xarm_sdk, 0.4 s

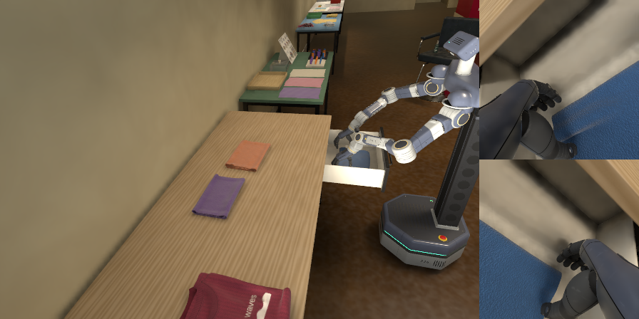R 565 -124 683, -11 0 -99, 99 0 -11, 71, tips 15 4 124, 21 90 125, 4 90 125, -12 91 122, -27 91 108. L 564 130 684, -12 0 -99, -99 -1 12, 71, tips 15 -4 124, 21 -90 125, 4 -90 125, -13 -91 122, -27 -92 108. Base. Camera 607 1803 1801, 30 -79 -54, -95 -30 -9
right.set_servo_cartesian([565.1, -123.7, 683.3, -173.5, 0.0, 90.2])
right.set_gripper_position(632)
right.move_thumb(14.9, 3.7, 124.4)
right.move_index(21.1, 90.0, 125.4)
right.move_middle(3.9, 90.1, 125.4)
right.move_ring(-12.4, 90.8, 121.6)
right.move_little(-27.1, 91.1, 108.5)
left.set_servo_cartesian([563.7, 130.4, 684.1, 173.4, -0.1, -89.7])
left.set_gripper_position(632)
left.move_thumb(14.6, -4.0, 124.3)
left.move_index(21.3, -90.5, 125.4)
left.move_middle(4.2, -90.3, 125.4)
left.move_ring(-12.8, -90.7, 121.8)
left.move_little(-27.4, -92.3, 108.0)
base.move(0.0, 0.0, 0.0)

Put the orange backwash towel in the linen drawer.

right.set_servo_cartesian([561.5, -122.8, 713.3, -174.8, 0.1, 90.2])
right.set_gripper_position(658)
right.move_thumb(14.9, 2.0, 124.4)
right.move_index(21.0, 91.4, 125.3)
right.move_middle(4.0, 91.7, 125.4)
right.move_ring(-12.4, 92.2, 121.5)
right.move_little(-27.4, 94.2, 107.2)
left.set_servo_cartesian([560.8, 130.7, 714.1, 174.9, -0.2, -89.6])
left.set_gripper_position(658)
left.move_thumb(14.7, -2.2, 124.3)
left.move_index(21.2, -91.8, 125.4)
left.move_middle(4.3, -91.7, 125.4)
left.move_ring(-12.8, -92.1, 121.8)
left.move_little(-27.4, -93.9, 107.8)
base.move(0.2, 0.0, 0.0)
